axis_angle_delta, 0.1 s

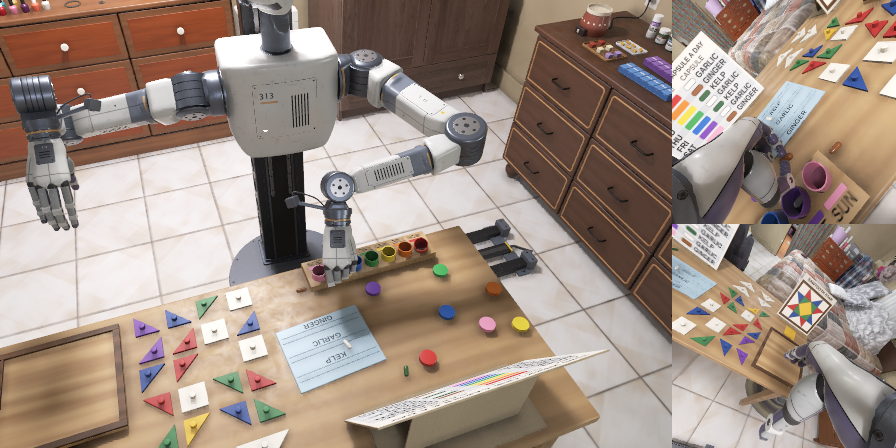R 354 -493 278, 0 0 -100, 100 0 0, 96, tips 15 -12 123, 21 106 124, 4 106 125, -13 107 122, -28 104 102. L 507 17 53, 1 0 -100, -97 23 -1, 0, tips 18 -35 106, 19 -55 108, 7 -44 67, -10 -41 60, -21 -41 55. Base. Camera 1266 -196 1025, -68 20 -71, 27 96 1

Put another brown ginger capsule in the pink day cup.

right position: 0.0 0.0 0.0
left position: -2.2 -0.9 -0.1; rotation: 0.00 0.00 1.00 10.5; gripper: 0.0; thumb: 0.0 -0.2 -0.1; index: 0.0 0.2 -0.1; middle: 0.0 0.0 0.0; ring: 0.0 0.1 0.0; little: 0.0 0.0 0.0
base: 0.0 0.0 0.0
